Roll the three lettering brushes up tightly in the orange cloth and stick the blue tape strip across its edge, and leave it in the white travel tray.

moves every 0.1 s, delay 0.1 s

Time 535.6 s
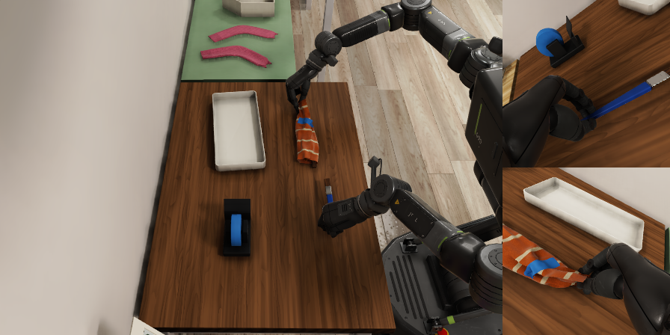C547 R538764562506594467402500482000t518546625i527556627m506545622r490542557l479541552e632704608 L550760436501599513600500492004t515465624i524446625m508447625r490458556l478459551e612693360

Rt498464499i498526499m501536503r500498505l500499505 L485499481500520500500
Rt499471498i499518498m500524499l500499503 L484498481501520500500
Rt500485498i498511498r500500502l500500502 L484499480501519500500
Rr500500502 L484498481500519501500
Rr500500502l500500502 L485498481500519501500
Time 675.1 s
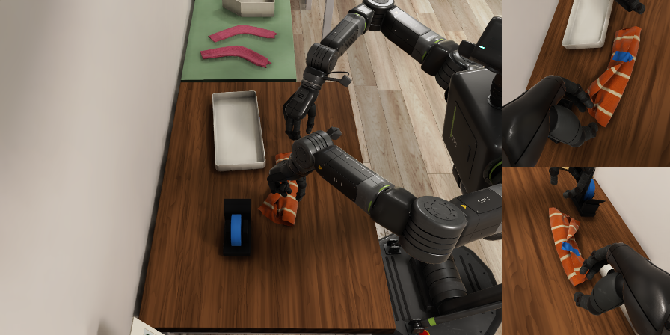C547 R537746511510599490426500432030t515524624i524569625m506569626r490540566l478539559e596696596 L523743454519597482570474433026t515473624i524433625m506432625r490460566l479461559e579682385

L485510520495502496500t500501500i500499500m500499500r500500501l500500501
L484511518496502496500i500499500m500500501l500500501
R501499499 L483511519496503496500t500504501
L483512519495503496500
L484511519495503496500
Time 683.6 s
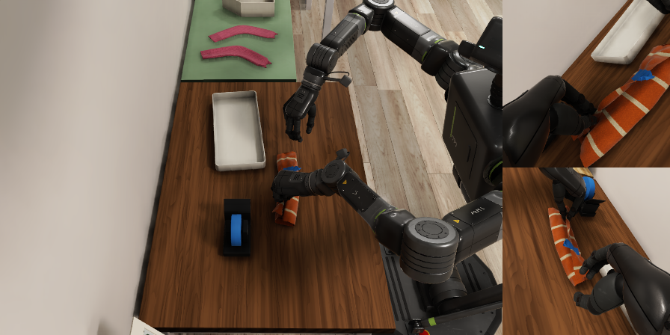C547 R537746511510599490426500432030t515524624i524569625m506569626r490540566l478539559e596696596 L520757461475596511587528460000t518460625i525451625m508452626r490457556l478458551e582694375

L510504495507493516500
L510503496507493516500
L509503497506494514500
L509503498504496512500e503520496
L508504497503498511500
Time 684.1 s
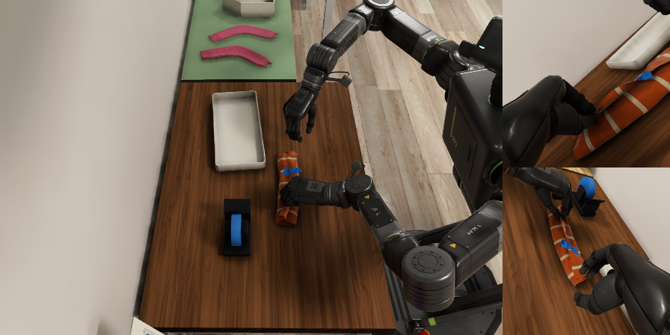C547 R537746511510599490426500432030t515524624i524569625m506569626r490540566l478539559e596696596 L524759459450585516581553473000t518460625i525451625m508452626r490457556l478458551e584709370

L508504498503498510500
L506503499503499506500
L503500500501500503500
L500499499500500501500
hold
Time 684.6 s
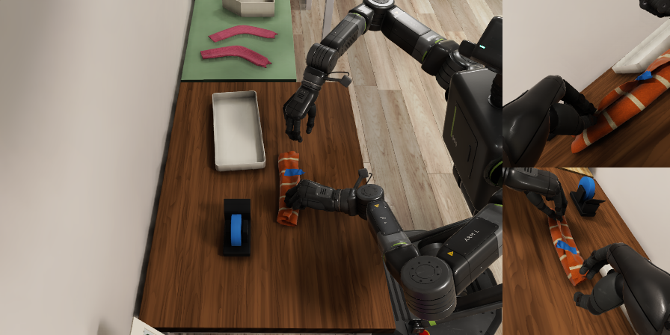C547 R537746511510599490426500432030t515524624i524569625m506569626r490540566l478539559e596696596 L525760459441579518575562476000t518460625i525451625m508452626r490457556l478458551e585715369

hold
hold
R501500488502498504500t500506500i500496500m500494499
R500501476503495508500
R500501471504494509500m500494500e483494485
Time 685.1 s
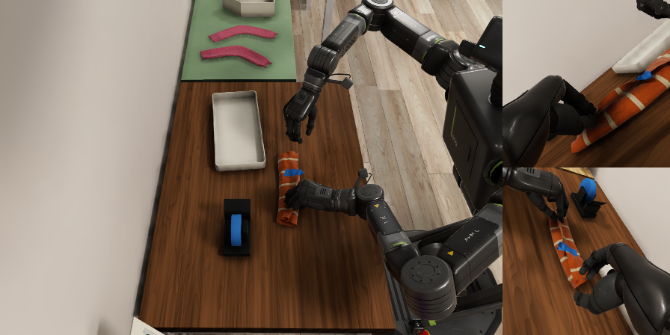C547 R536746507505600492429498430022t515528624i524566625m506565625r490540566l478539559e594695594 L525760459441579518575562476000t518460625i525451626m508452626r490457556l478458551e585715369

R500501471503495510500t500505500i500496500m500495500e484491484
R500500472503495510500t500504500i500496500m500496500e484494484
R500501472503494510500t500504500m500495500e483496482
R500502473504494510500t500504500i500496500m500495500e483499482 L501499500
R499504475503495509500t500504500i500496500e484501482
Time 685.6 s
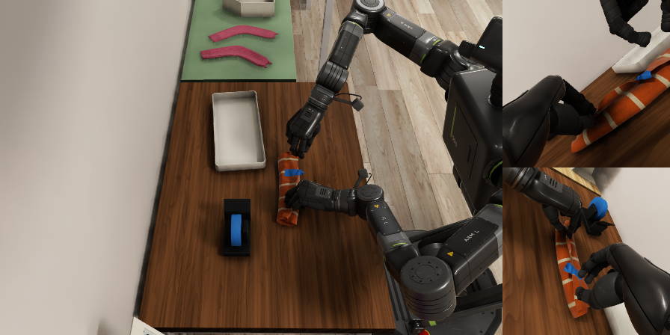C547 R535747492487599498438491422010t515534624i524561625m506558625r490540566l478539559e585692585 L525760459441579518575562476000t518460625i525450626m508452626r490457556l478458551e585715369

R499509480502497505500t500504500i500496500e486505485
R498512486i500496500e489505488
R498513491t500504499i500499500m500498499r500500499
R498511495t499500500i500499500m500499500r500499500
R498509498i500499500m500500501r500499500
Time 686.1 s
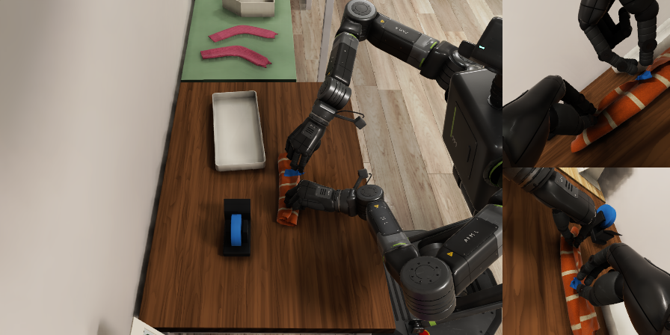C547 R533754485483599500440490421002t515539624i524557625m506555625r490540566l478539559e579695579 L525760459441579518575561477000t518460625i525450626m508452626r490457556l478458551e585715369

R498508500t500499500m500501500r500500501
R498507501m500501500r500501500
R498507501
R498507501
R499506500
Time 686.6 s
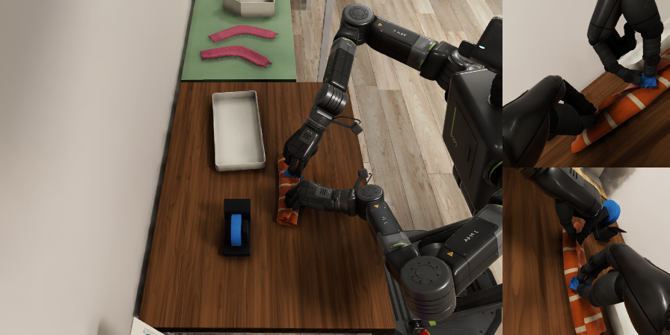C547 R532758485483599500440490421002t515538624i524556625m506556625r490541566l478539559e579698578 L525760459441579518575561477000t518460625i525450626m508452626r490457556l478458551e585715369

R500503500
hold
hold
hold
hold
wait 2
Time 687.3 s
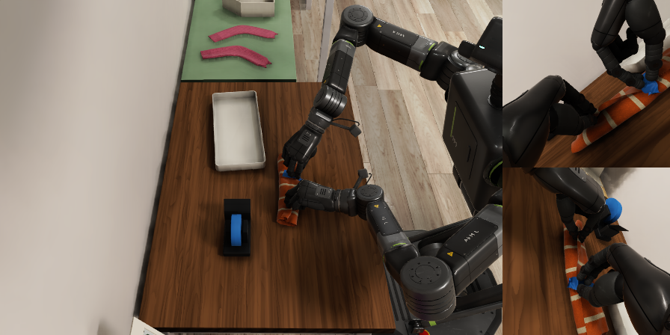C547 R532759485483599500440489421003t515538624i524556625m506556625r490541566l478539559e578698578 L525760459441579518575562477000t518461625i525450626m508452626r490457556l478458551e585715369

hold
hold
hold
hold
hold
hold
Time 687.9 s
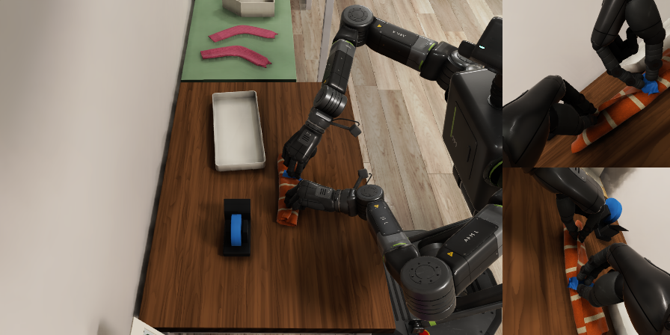C547 R532759485483599500440489421003t515538624i524556625m506556625r490541566l478539559e578698578 L525760459441579518575561477000t518461625i525450626m508452626r490457556l478458551e585715369

hold
hold
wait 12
R500500500
R500502500
R500503500
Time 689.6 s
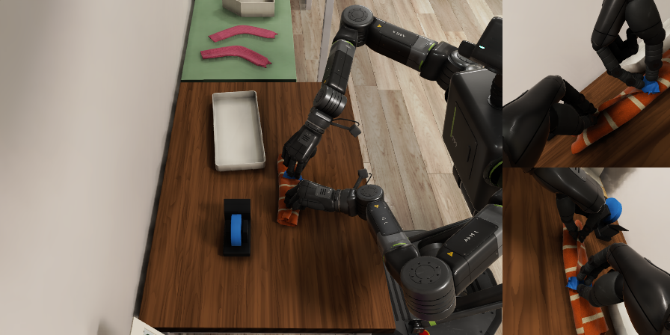C547 R531760485483599500440489421003t515538624i524556625m506556625r490541566l478539559e578699578 L525760459441579518575562477000t518461625i525450626m508452626r490457556l478458551e585715369

R500503500
R500503500
R501503500
R501503501
R500504501
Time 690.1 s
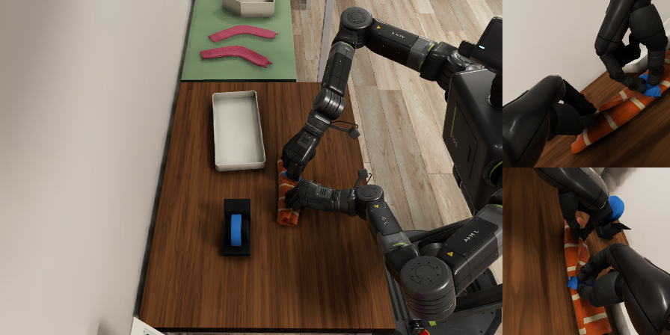C547 R531762485483599500440489421002t515538624i524556625m506556625r490541566l478539559e578700578 L525760459441579518575562477000t518461625i525450626m508452626r490457556l478458551e585715369

hold
R501498500
hold
Ri500499500
hold
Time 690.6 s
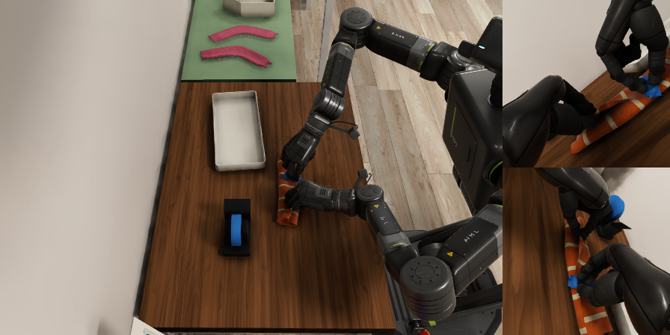C547 R531762485483599500440489421002t515539624i524555625m506556625r490541566l478539559e578700578 L525760459441579518575562477000t518461625i525450626m508452626r490457556l478458551e585715369

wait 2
R502495500500500501500
R504492499500500502500
R506493499499500504500
R508497499499500506500
R509500499500500507500
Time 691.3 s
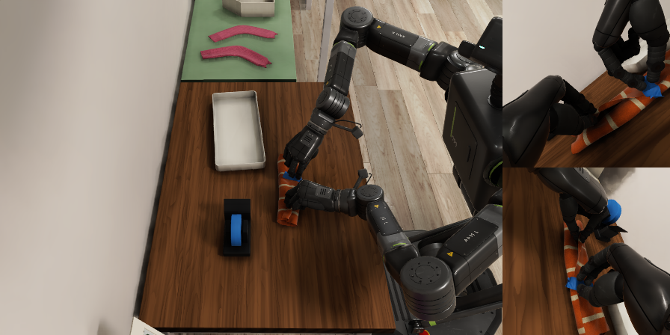C547 R533760485478597499441485421002t515539624i524555625m506556625r490541566l478539559e579701579 L525760459441579518575562477000t518461625i525450626m508452626r490457556l478458551e585715369

R508501499500500506500
R505500499500500504500
hold
hold
hold
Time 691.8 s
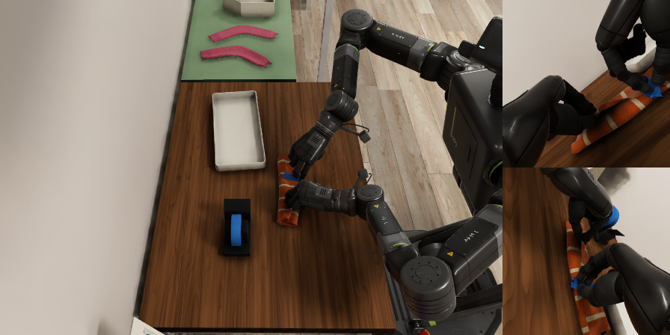C547 R535760484472596499442482421002t515539624i524555625m506556625r490541566l478539559e580703580 L525760459441579518575562477000t518461625i525450626m508452626r490457556l478458551e585715369

R500500500
R500502500
R500503500
R499503500
R499503500
R500503500
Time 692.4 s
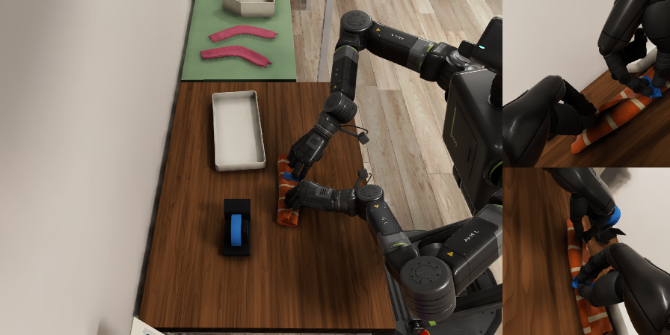C547 R534762484472596499442482421002t515539624i524555625m506556625r490541566l478539559e579704580 L525760459441579518575562477000t518461625i525450626m508452626r490457556l478458551e585715369

R500503500
R500503500
R500502500
R501499500i500501500
hold
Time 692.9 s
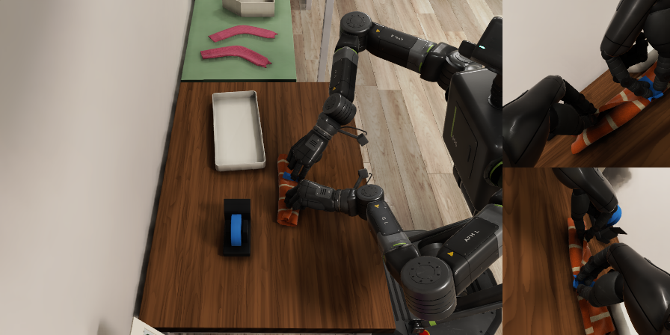C547 R534763484472596499442482421002t515538624i524555625m506556625r490541566l478539559e579705580 L525760459441579518575562477000t518461625i525450626m508452626r490457556l478458551e585715369

hold
hold
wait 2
Ri500501501 L502499500501500505500
L503500500503500509500
L503501500504500511500
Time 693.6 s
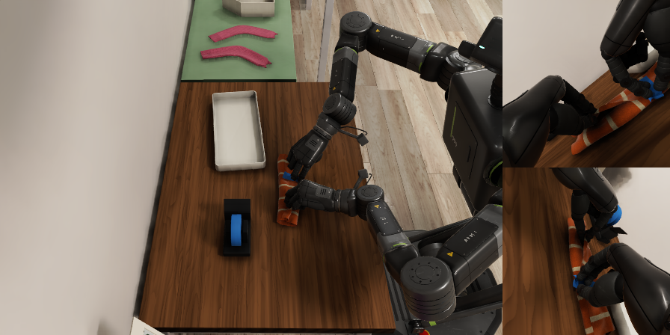C547 R534763484472596499442482421003t515538624i524556625m506556625r490541566l478539559e579705580 L525760459438576519572565477000t518461625i525450626m508452626r490457556l478458551e586718369

L502501500504500511500t500475489i495512495
L501500500502500507500t499482493i497506497m498505496r500501502l500501501
L499497501t498497497i499494501m499494498r500502506l501502505
L498496501500500501500t497507499i500490500m500487499r500503507l500501506
L498496501t497510499i500488499m499486500r500501507l501502507
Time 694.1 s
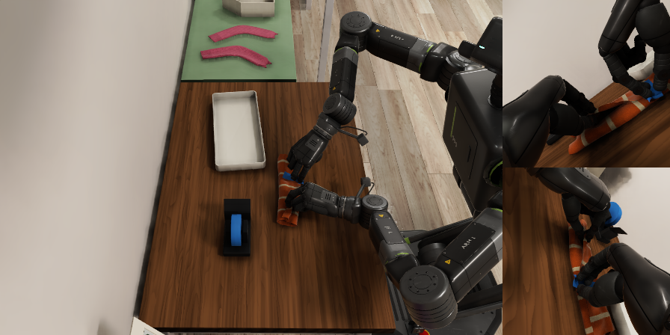C547 R534763484472596499442482421002t515538624i524556626m506556625r490541566l478539559e579704580 L525760459429567522564574480000t518459624i525447626m507449624r490459559l478460554e587723369

L499496501t497511500i499490499m499488501
L499496501t499505500i499495500m499495501r500499503
L505497499m500499500r500500502l500500501e500496499
L511496497m500501500
Ri500500499 L514496495t500499500i500501500
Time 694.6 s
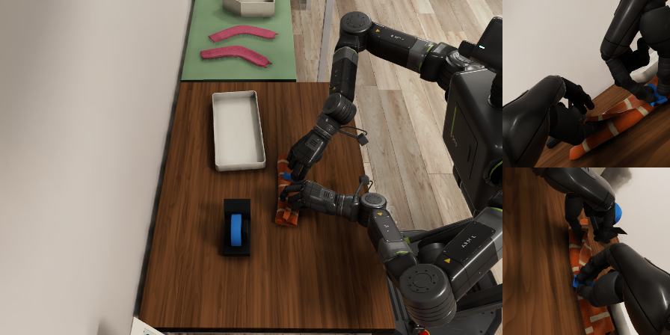C547 R534763484472596499442482421003t515538624i524556626m506556625r490541566l478539559e579704580 L526759459429567522564574480018t515470624i524437625m506436625r490460566l479461559e587721368

L513495495499500499500m500501500
L512492495495502495500
R501498500i500501500 L511488494490504491500
R501495501 L512486493486505489500e502463492
R501492501t500502499m500499499 L512485493486505489500e502460494
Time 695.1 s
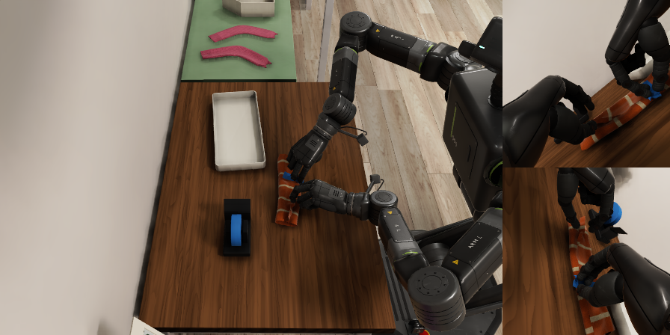C547 R534763484472596499442482421003t515538624i524556625m506556625r490541566l478539559e579704580 L532755456436575517569566471016t515469624i524438625m506437625r490460566l479461559e589712364

R502490501t500506498i500498499m500497498r500500497l501500498 L512485494486505489500
R503489502 L512485494486506488500
R504487505499501500500r500500497l501500497 L512485494486506488500
R507486507499502500500m500499500r500500497 L511487494487505489500
R510485509499504501500r500500497l500500498 L507492496492503493500
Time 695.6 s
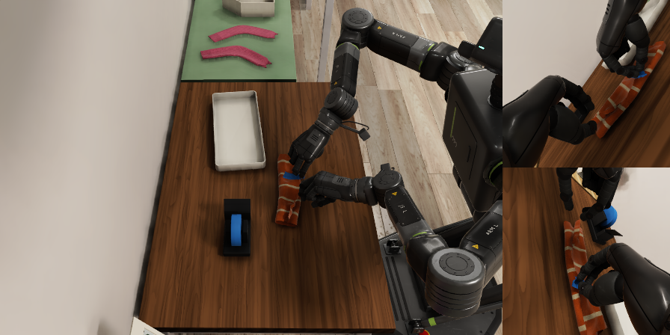C547 R535757486472596498441481421000t515543622i524555624m506554624r490540563l479540557e581701582 L539748452454589502576541449016t515469624i524438625m506437625r490460566l479461559e592692363

R511484510499504502500r500500497l500500498 L503496499
R510484511499504502500r500500497l500500498
R510485509499504501500l500501498
R507491506r500501498l500501498
R503496502
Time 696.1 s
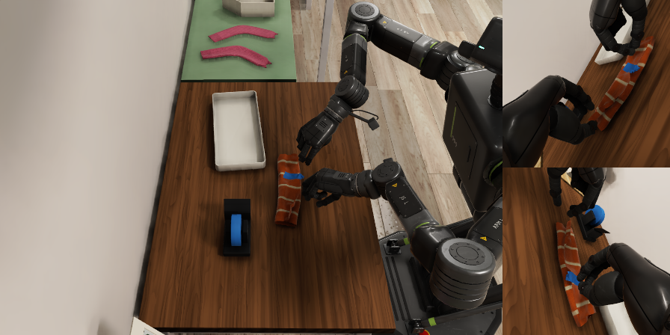C547 R540750491469595498436478426000t515543622i524555624m506553624r490540559l479540554e586700587 L540747451458591498577535446016t515469624i524438625m506437625r490460566l479461559e592690363

Rl500501499
Rr499501499
hold
hold
R503497516497504502500t500501500 L497500507501494496500t500505500i500495500m500495500
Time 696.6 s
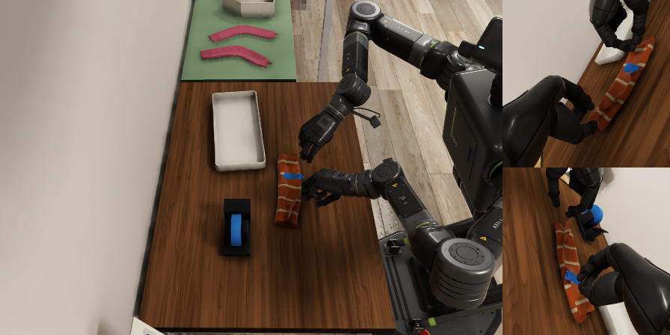C547 R540750491470595499436479426000t515543622i524555624m506553624r490542558l478541552e586700587 L540747451458591498577535446016t515469624i524438625m506437625r490460566l479461559e592690363

R505496531494508503500t500494501i500505501m500506501r500500502l501500502e529507527 L493500514503489492500t500510500i500490500m500490500e481492522
R506496540492510503500t500484502i500513502m500514502r500499504l501497503e538508532 L492500519504488491500t500515500i500485500m500485500e480491528
R507496539492510503500t500479501i500517501m500518501r501498505l500499504e540508530 L492500518504487491500t500518500i500483500m500483500
R507495537492510503500t500484501r500499506 L492501516504487491500t500518500i500482500m500482500
R506496534493509503500t500491500m500507500l500500502 L492502515504487491500t500514500i500487500m500487500
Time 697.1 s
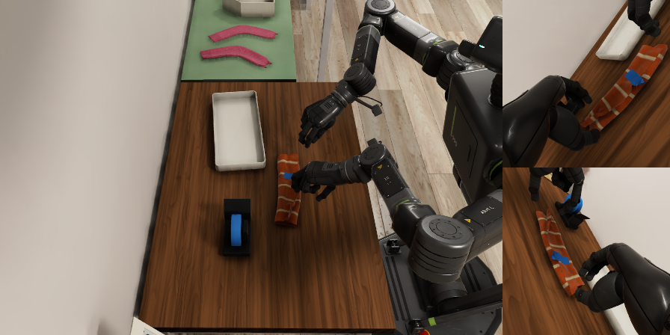C547 R542748510464593492426466442030t515525624i524570625m506570625r490540563l478540556e605704602 L536748459473596497591524467056t514489624i524417626m506417625r490460566l479461559e582687376

R504496520496505502500r500500502l500500502 L492501515504487491500i500492500
R502499507r500500502 L492502515504487491500
Rr500500501l500500502 L492503513504488491500
L492505511504489492500
L490510512502492493500e491503519
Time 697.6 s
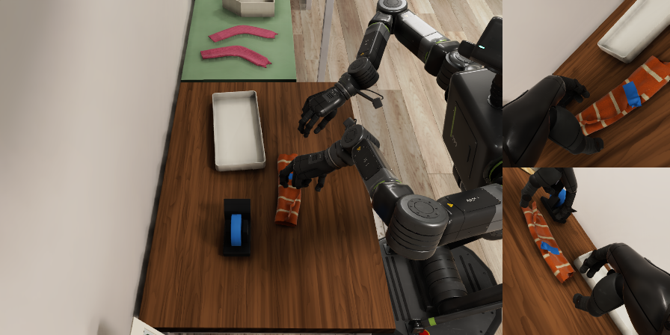C547 R543747515462592490424463446036t515521624i524572625m506572625r490540566l478540559e612705606 L532750467490600500599510490072t514497624i524410626m506410625r490460566l479461559e576689388

Rl501499501 L488515511500497493500
L488519509500500494500
L490519505500500496500
L495517502500500498500
L499514500
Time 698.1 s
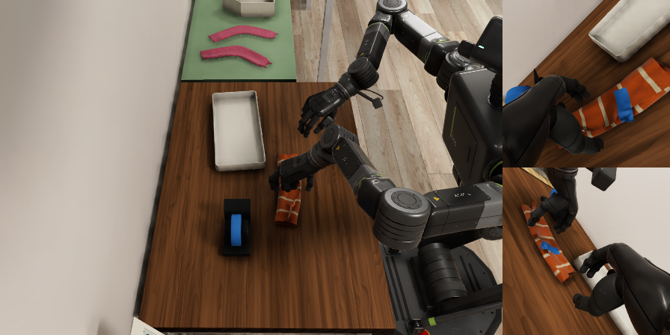C547 R543747515462592490424463446036t515521624i524572625m506572625r490540566l479539560e612705605 L526760472500600500600500493072t514497624i524410626m506410625r490460566l479461559e572694395

L502513500
L502512499
L501508499
hold
Lm500499500
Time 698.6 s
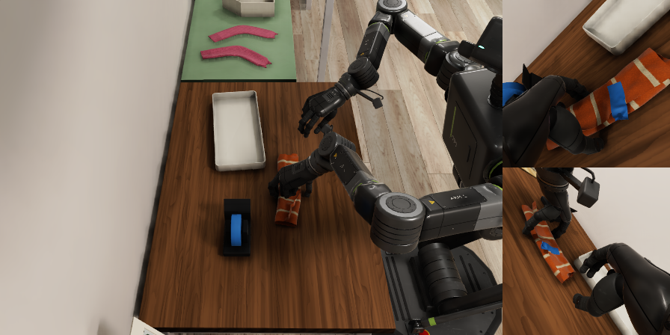C547 R543747515462592490424463446036t515521624i524572625m506572625r490540566l479539560e612705606 L527765472500600500600500493072t514497624i524410626m506411625r490460566l479461559e572697395

Lt501496500i500502500m500503500
Lt501490500i500508500m500508500
Lt500487500i500511500m500512500
Lt500487500i500511500m500512500
Lt500489500i500512500m500512500
Lt500495500i500508500m500507500
